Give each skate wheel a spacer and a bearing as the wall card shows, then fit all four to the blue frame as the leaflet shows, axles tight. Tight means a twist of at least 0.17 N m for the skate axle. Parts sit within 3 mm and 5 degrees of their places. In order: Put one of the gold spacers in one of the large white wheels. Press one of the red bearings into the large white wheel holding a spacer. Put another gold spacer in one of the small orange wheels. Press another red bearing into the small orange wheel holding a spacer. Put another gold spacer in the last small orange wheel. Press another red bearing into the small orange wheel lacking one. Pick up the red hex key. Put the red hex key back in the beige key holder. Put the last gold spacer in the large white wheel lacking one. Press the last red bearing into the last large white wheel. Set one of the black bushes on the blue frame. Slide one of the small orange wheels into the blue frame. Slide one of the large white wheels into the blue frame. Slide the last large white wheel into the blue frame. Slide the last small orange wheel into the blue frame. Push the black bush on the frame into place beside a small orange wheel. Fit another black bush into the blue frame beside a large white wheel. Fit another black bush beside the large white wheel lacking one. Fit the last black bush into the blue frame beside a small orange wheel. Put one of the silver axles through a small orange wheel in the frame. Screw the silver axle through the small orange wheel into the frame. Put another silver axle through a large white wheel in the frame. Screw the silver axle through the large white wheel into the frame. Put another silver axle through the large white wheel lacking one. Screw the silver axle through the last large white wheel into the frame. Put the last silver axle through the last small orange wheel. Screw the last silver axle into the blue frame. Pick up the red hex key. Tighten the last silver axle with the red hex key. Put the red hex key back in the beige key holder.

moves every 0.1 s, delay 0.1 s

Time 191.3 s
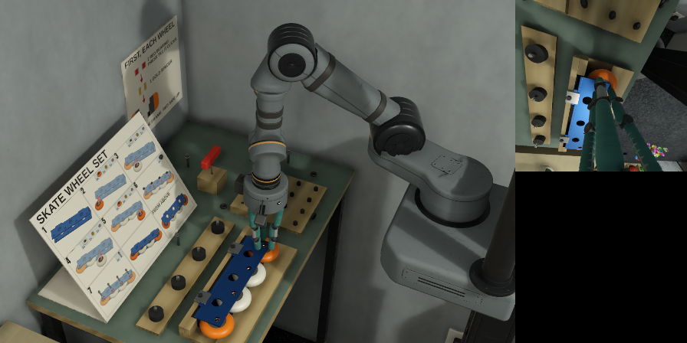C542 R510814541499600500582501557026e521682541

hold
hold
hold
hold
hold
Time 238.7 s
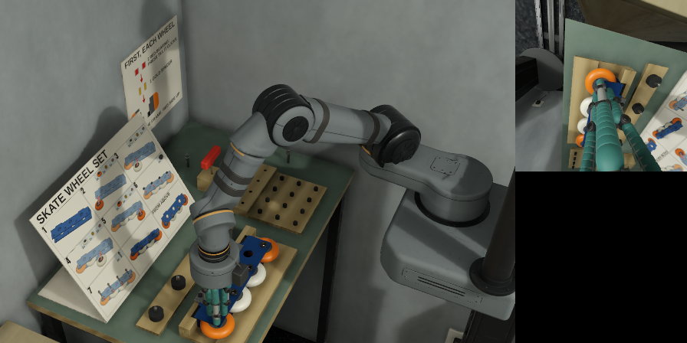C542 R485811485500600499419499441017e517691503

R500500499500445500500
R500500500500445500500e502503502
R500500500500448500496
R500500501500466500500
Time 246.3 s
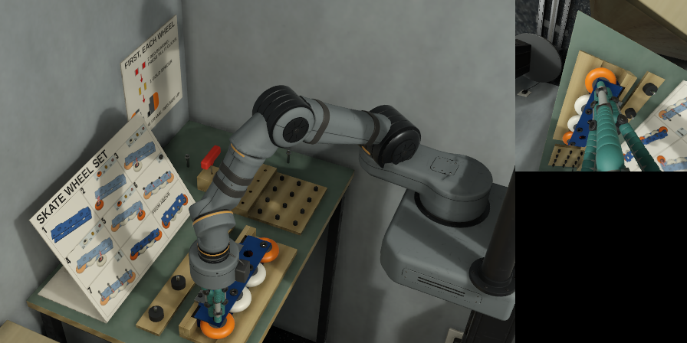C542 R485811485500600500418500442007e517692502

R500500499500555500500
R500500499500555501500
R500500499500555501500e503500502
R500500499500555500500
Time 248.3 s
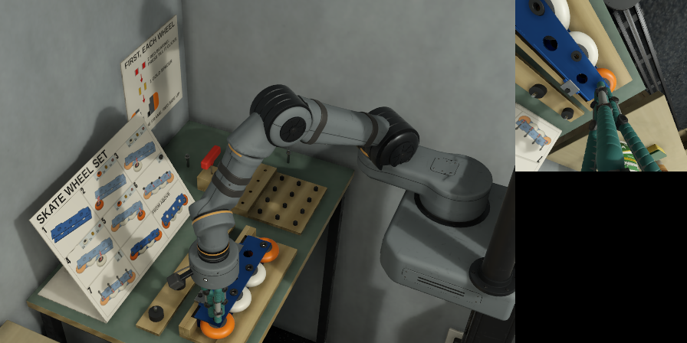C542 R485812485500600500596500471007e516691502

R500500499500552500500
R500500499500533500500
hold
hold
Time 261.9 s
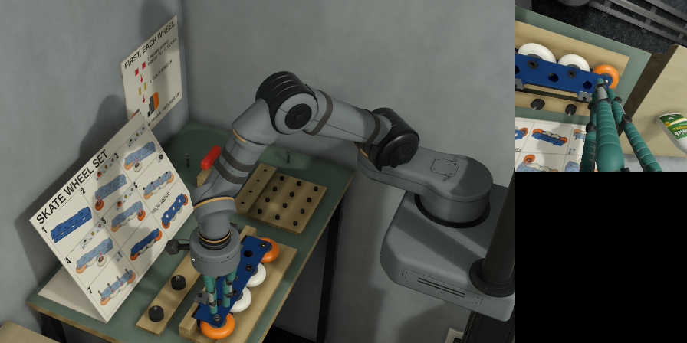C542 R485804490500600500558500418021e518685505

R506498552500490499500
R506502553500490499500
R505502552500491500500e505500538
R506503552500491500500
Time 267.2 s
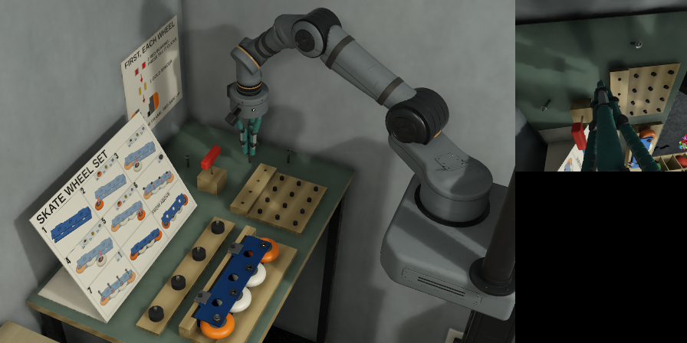C542 R500807620500600501597500526008e538699590

R497495454499481500500
R497495454499481500500
R497495453499481499500
R497495453499481499500
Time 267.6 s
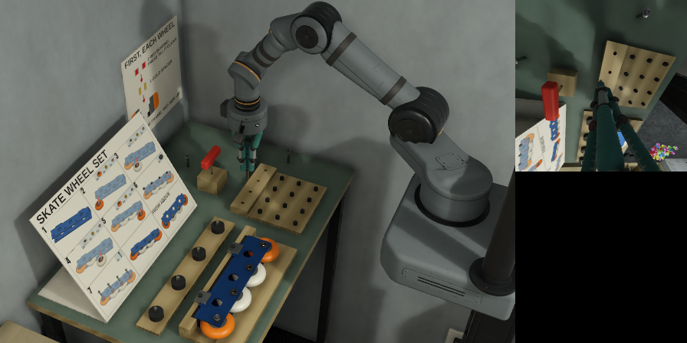C542 R499805600499600501585500552008e536690579

R497495453499481499500
R498496454499481500500
R498496454499481500500
R497495454500481500500
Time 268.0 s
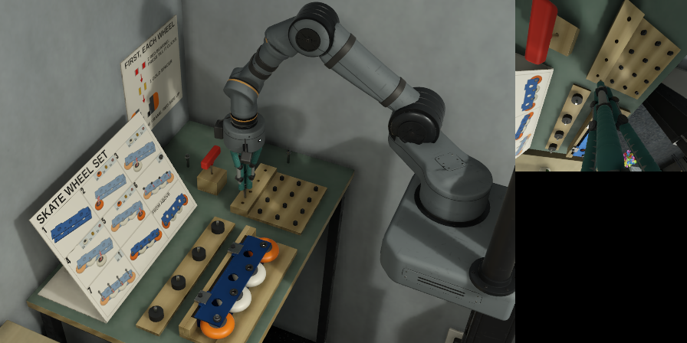C542 R498803579500600501567500574008e534685567

R497495454500481499500
R497495454499481499500
R497495454499481500500
R497496454499481500500
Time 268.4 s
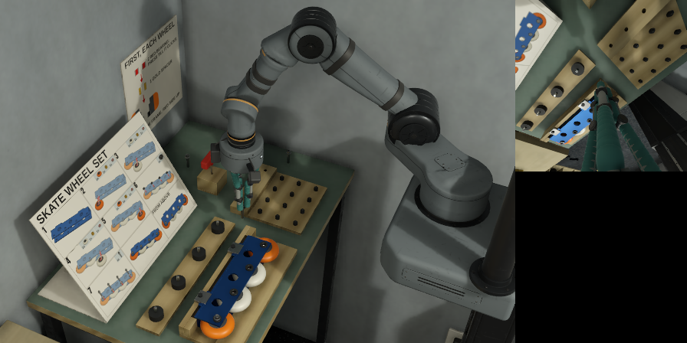C542 R497801559500600501543499590007e532681555

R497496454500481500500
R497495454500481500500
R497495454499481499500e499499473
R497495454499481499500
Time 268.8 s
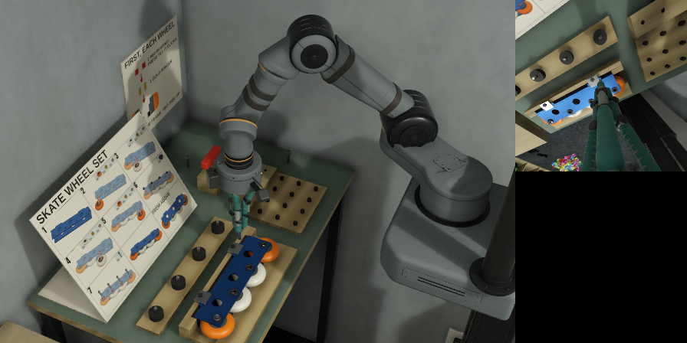C542 R495799539499600501515499599007e531678541

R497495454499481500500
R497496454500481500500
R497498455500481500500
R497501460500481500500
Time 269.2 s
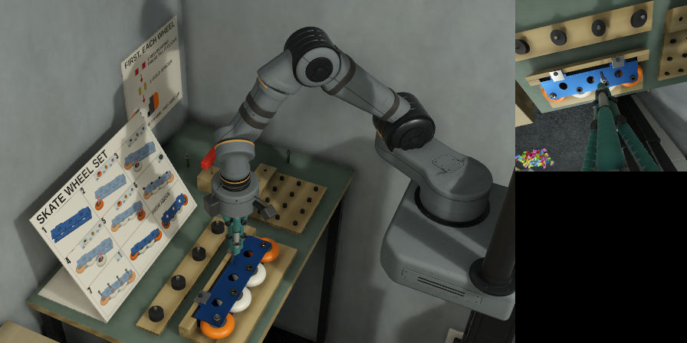C542 R494797522500600500490500599002e530678529

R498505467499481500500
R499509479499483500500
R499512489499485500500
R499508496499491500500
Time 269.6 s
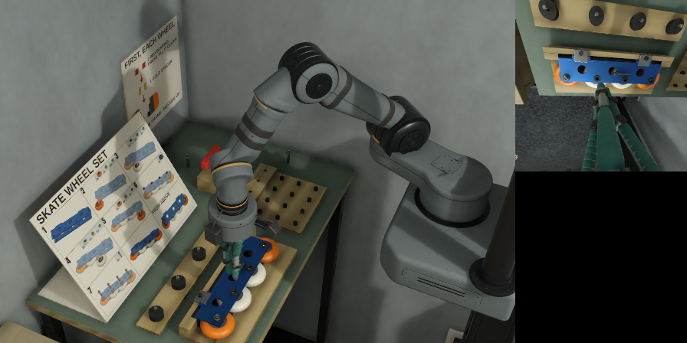C542 R493799505500600501459499591002e528680519

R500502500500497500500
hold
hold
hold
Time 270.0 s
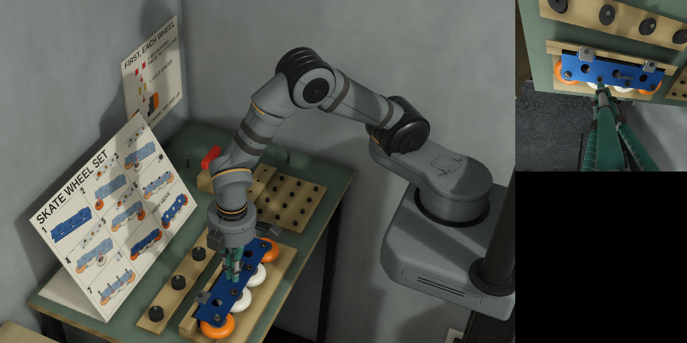C542 R493801504500600500452500588002e527681518

hold
R500503504500508500522
R500505509500516500500
R500507514500520500500
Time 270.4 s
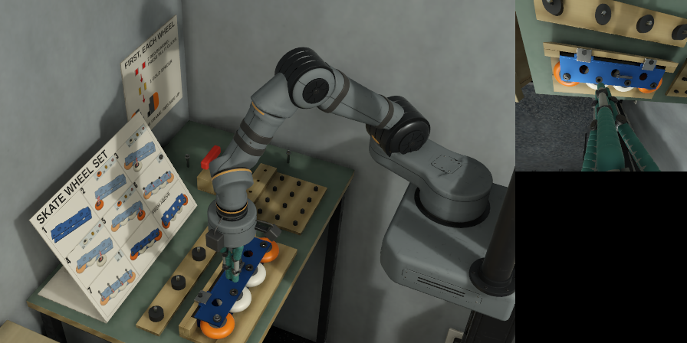C542 R493802505500600501459500591004e527682519

R500508516500520500500
R500508516500519500500
R500507514500519500500
R500505511500519500500
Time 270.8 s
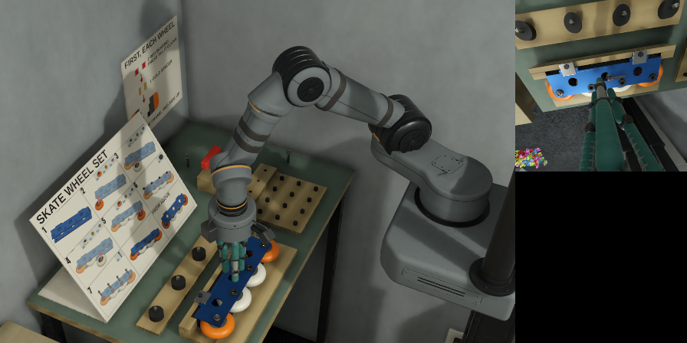C542 R493805511500600500487500599024e526683522

R500504508500522500500
R500502504500534501500
R500501501501547501500
R501500500501553500500e503503501
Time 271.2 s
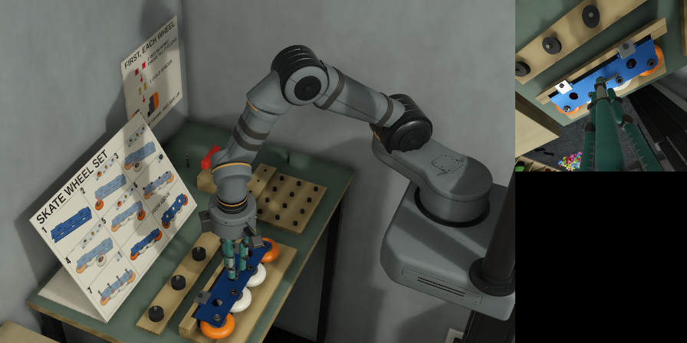C542 R493807514500600500531500595024e525684525

R500500500500554500500
R500500500500555500500
R500500500500555500500
R499500499501555500500
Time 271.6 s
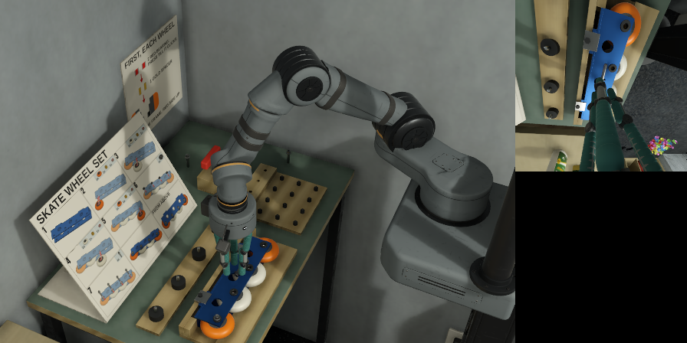C542 R493807514501600500591499542024e526685525

R500499500501554500500
R500499500500554501500
R500500500500555501500
R501500500500555500500
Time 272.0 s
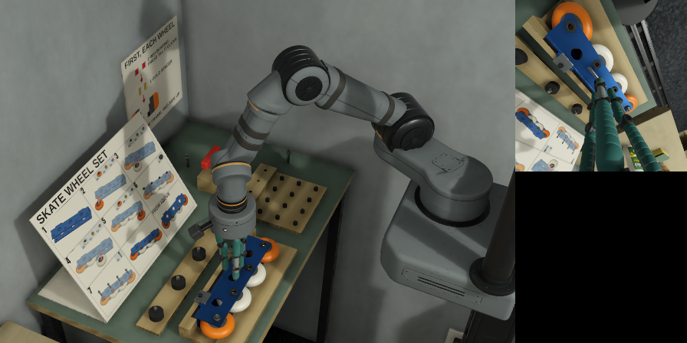C542 R493806514500600500593500462024e526685525

R500500500501550500500
R499500500501532500500
hold
R500500500
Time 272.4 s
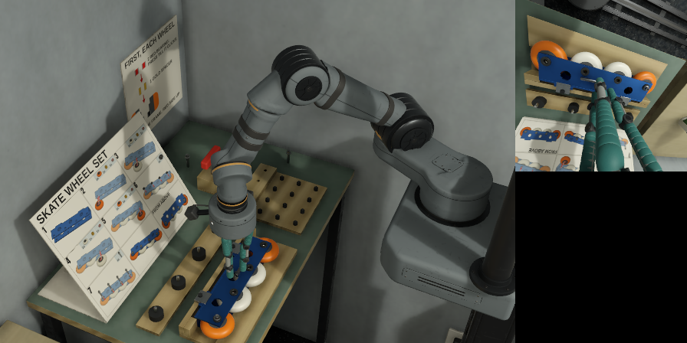C542 R493806514500600500556500417024e525684525

R500500500500500500500
hold
R500501500
R500504500500499500500
R500508499
R500510499500499500500
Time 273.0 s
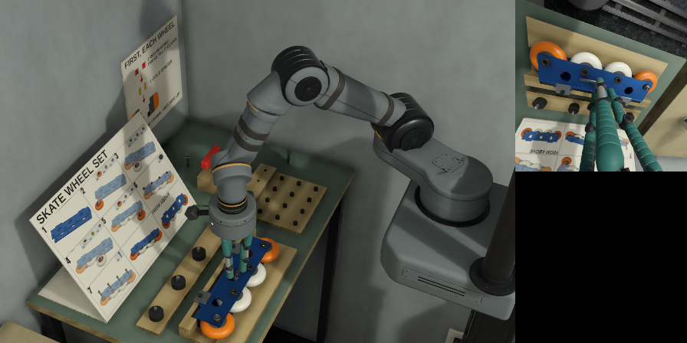C542 R493807514500600500556500417024e525685525

R501510499500498500500
R501509499
R500507499500499500500
R500506500500499500500
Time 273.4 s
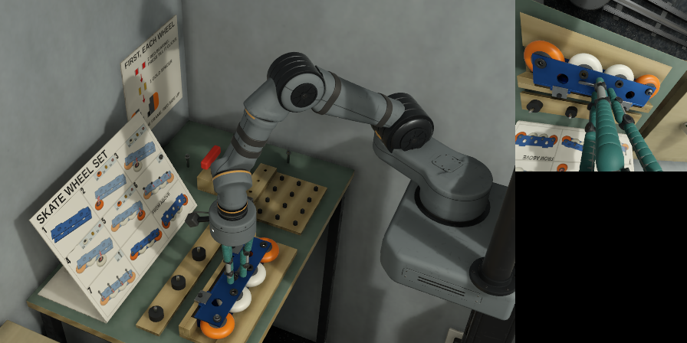C542 R493811514500600500558500418024e523688524

R500505500500498500500
hold
R500501500500499500500
R500501500500499500485
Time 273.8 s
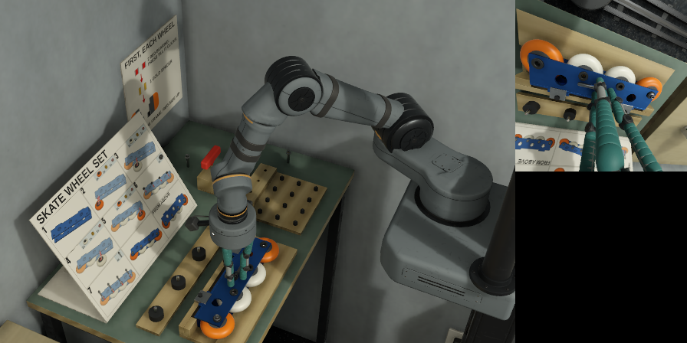C542 R493813514501600500559500420024e522689524

hold
hold
R500500500
R500500500500500500497
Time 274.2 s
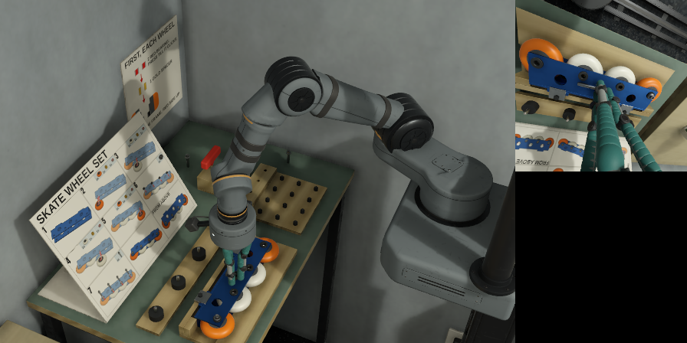C542 R493814514500600500560500420013e522690523

hold
R501500502500500500495
R502499502
R502498502
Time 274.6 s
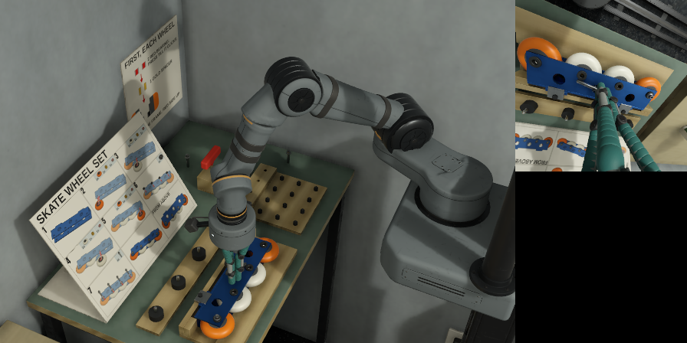C542 R493814513500600500560500420002e522690523

R502496502
R502494502
hold
hold
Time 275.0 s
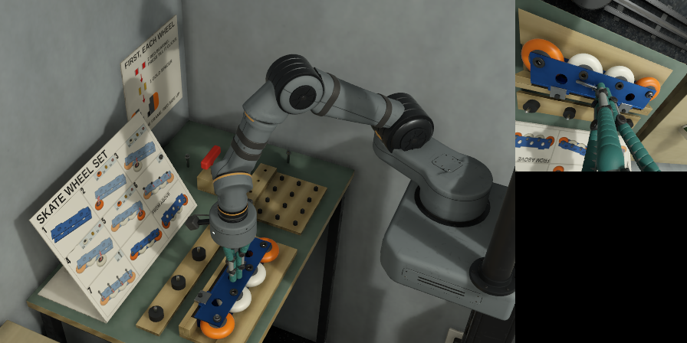C542 R493812514500600500560500420002e523688524

R499500500
hold
R500499500
R500496500
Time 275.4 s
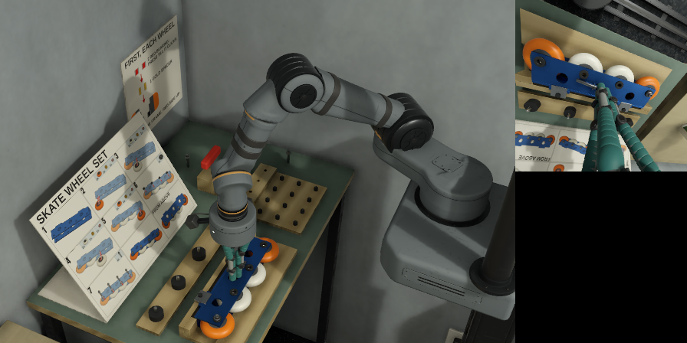C542 R493812514500600500560500420002e523688524

R500493500500501500522
R500491502500503500500
R500490504500506500500
R500492504500508500500
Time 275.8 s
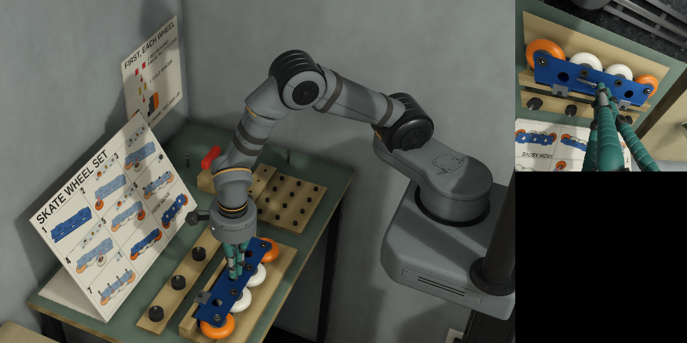C542 R493809514500600500559500420003e524686524

R500493503500507500500
R500496502500504500500
hold
hold
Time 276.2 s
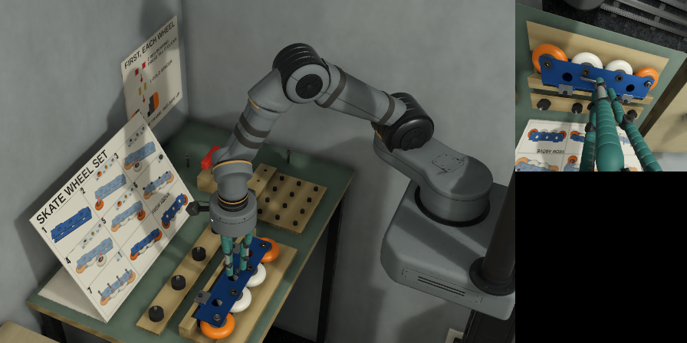C542 R493806515500600500551500414024e526684526

hold
R500504500
R500508499
R500510499
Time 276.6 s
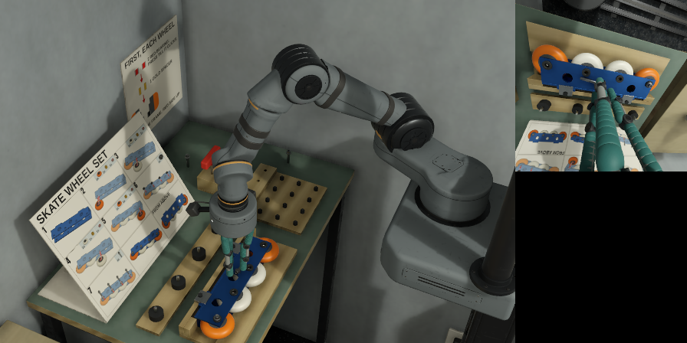C542 R493807515500600500551500414024e525684526

R500510499500499500500
R500509500
R500508500
R500506500
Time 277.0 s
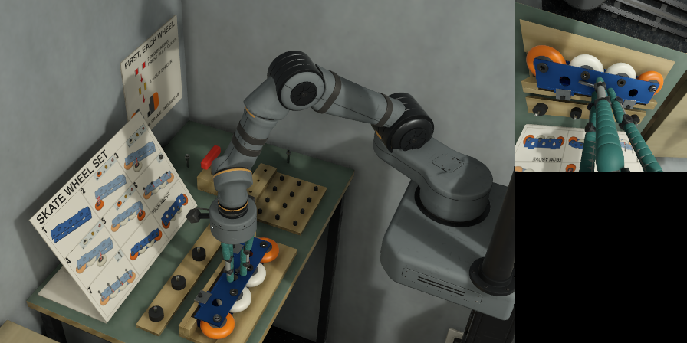C542 R493811515500600500552500414024e523687525

R500504500
R500502500500499500500
R500501500
hold
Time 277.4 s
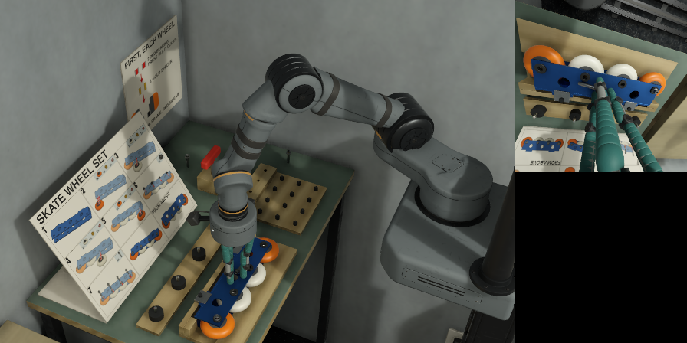C542 R493813515500600500552500415024e523689525

R500500500500500500485
hold
hold
hold
hold
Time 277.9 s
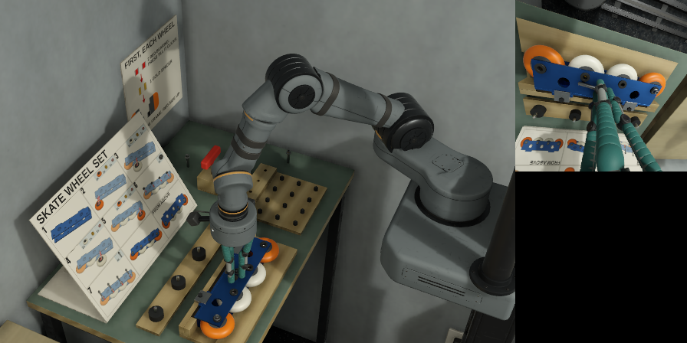C542 R493813515500600500552500415013e522689525

R500500500500500500496
R500500500500500500494
R500499500500500500494
R500498500
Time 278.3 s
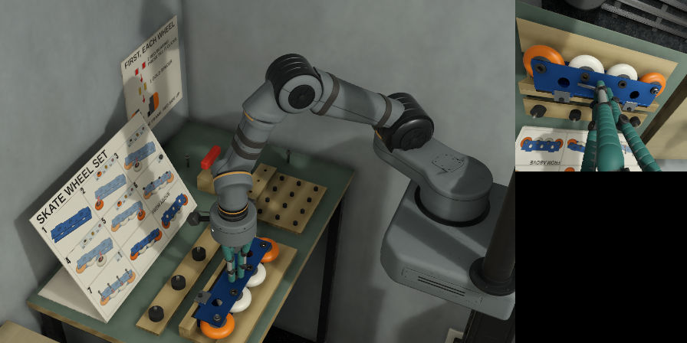C542 R493813515500600500552500415011e522689525

R500496500
R500495500
R500496500
hold
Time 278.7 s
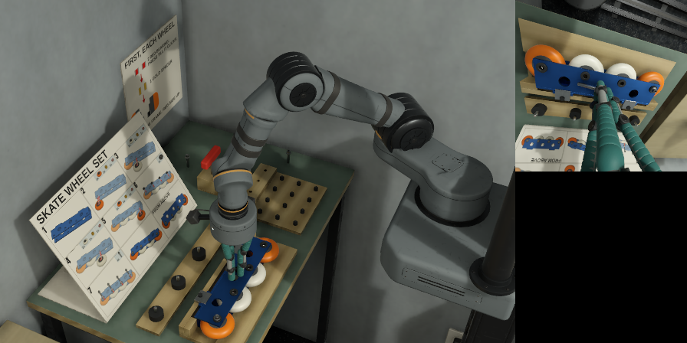C542 R493811515500600500552500415011e523688525

hold
hold
R500499500502493502500
R499499500504486503500
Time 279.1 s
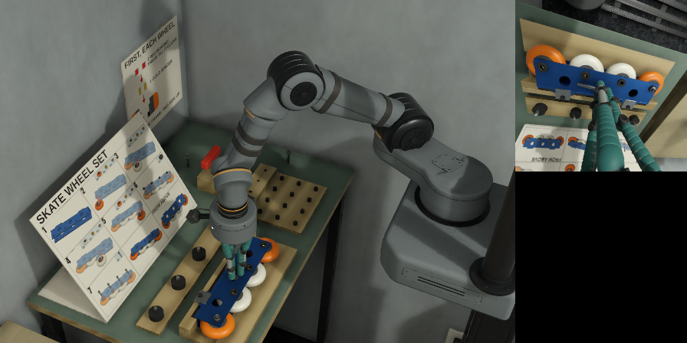C542 R493811515500600500553500415011e523687525

R500499500505483503500
R500499500505483503500
R499498500506483503500
R499498501506483502500
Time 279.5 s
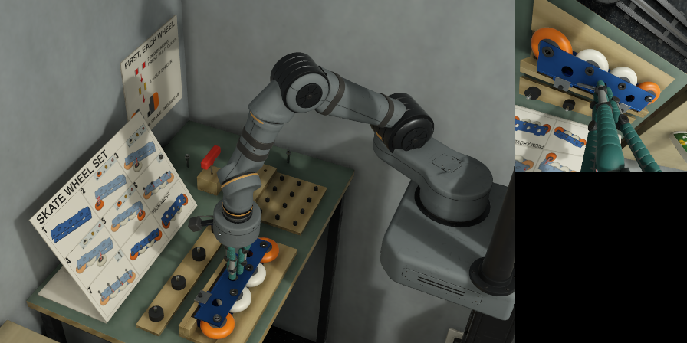C542 R493811515494600507572509432011e525686522

R499499500506483502500
R500499500506483502500
R500498500506483501500
R500498500507484501500e510503494
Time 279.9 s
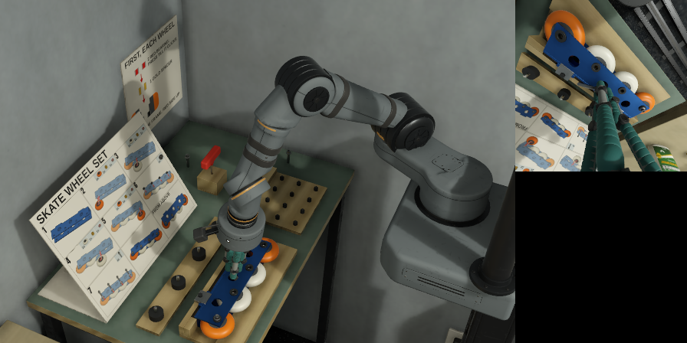C542 R493810515489598513587516454011e527686518

R499498500507484501500
R499498500507483501500e511505496
R500498499507483500500
R501499500508484500500
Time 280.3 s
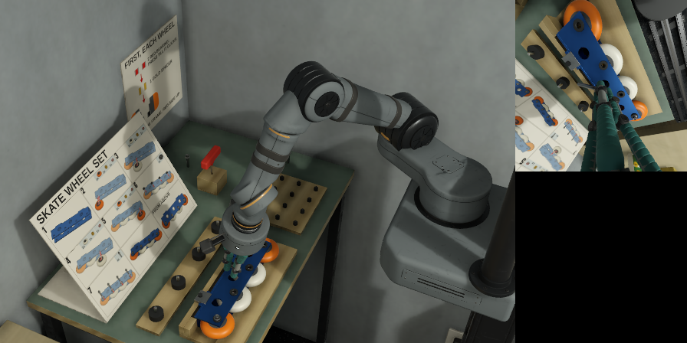C542 R493809515483597520596521479011e531687516

R500498499508484500500
R499498499508484500500
R499498499508484499500
R500498499508484499500
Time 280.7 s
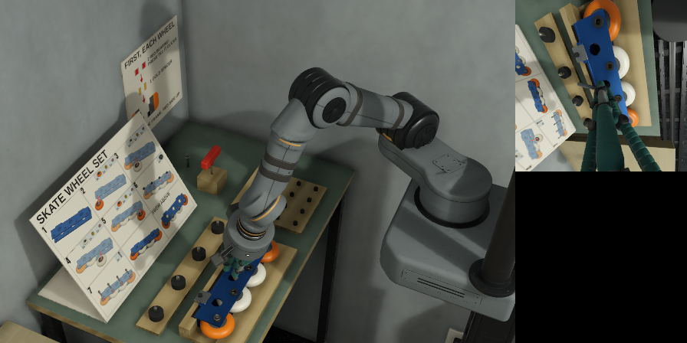C542 R493808515478594527598521505011e534688512

R500498498509485499500
R500498498509485499500
R500498498509484498500
R500498499509485498500
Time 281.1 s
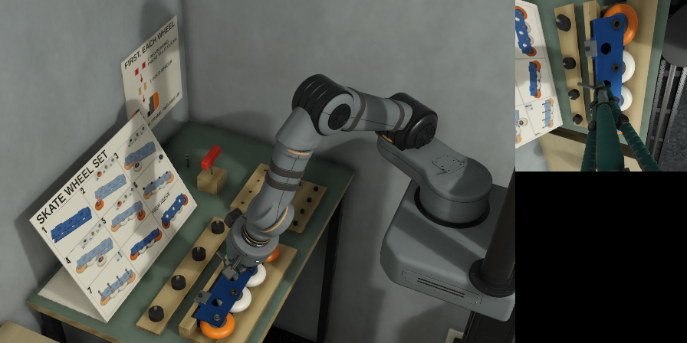C542 R493807514473590533594517531011e535689508

R500498498510485498500
R500498498510485497500
R500498497510485497500
R500498498510486497500
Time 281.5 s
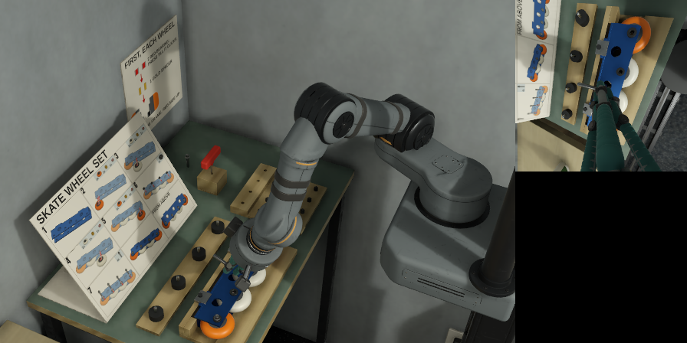C542 R493807513468586539584507553011e536690503

R500498498511486497500
R500498498511486497500
R500498497511486496500
R501498497511486496500
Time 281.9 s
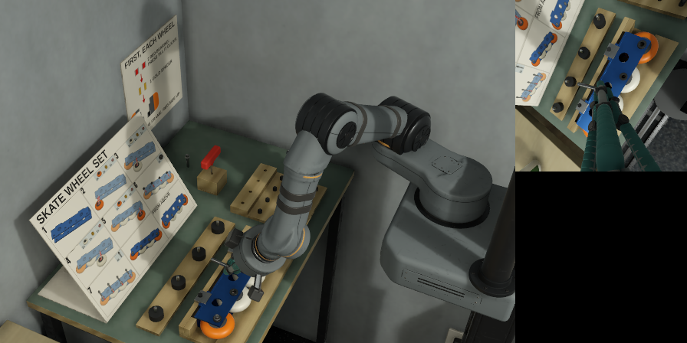C542 R493806512463581545571494570011e536692497

R500498498511487496500
R500498497511487496500
R500498497511487495500
R501498497512488495500
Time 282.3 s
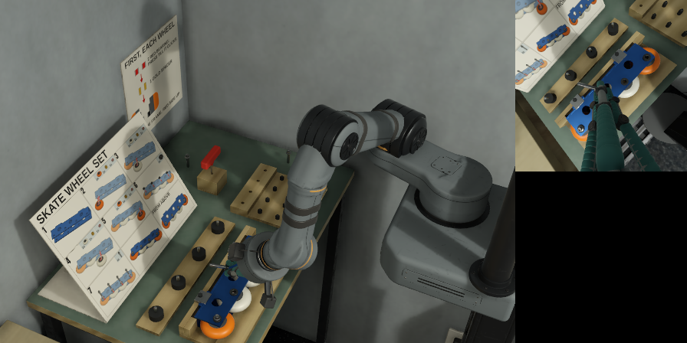C542 R493805511459576550554477581011e537693491

R501498497512488495500
R500498496512488495500
R500498497512488495500
R500498497513488494500
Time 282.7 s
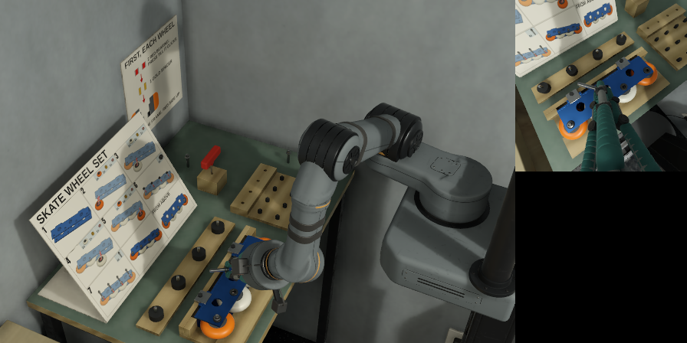C542 R493804510455570555537458583011e537696484

R501498497513488494500
R500498497513489494500
R500498497513489494500
R500498497513490494500
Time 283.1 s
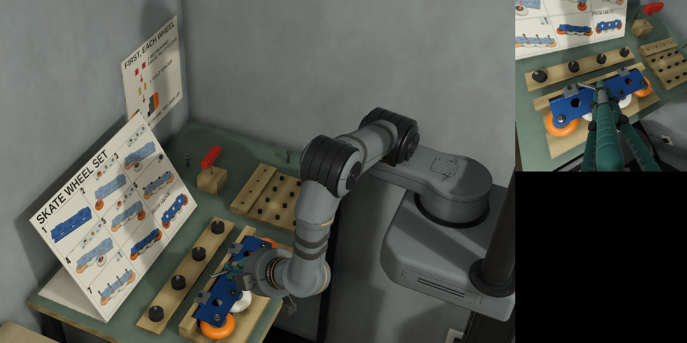C542 R493803508451563560517440578011e537699477

R500498497513490493500
R500498497513490493500
R501498497513490493500
R501498497513490493500
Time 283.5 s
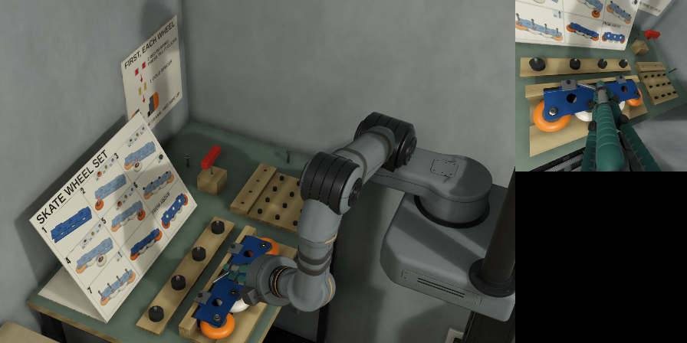C542 R493802507447556564499425566011e537702470

R501498498514491493500
R500499498514492493500
R500499497514492493500
R500498497514492492500
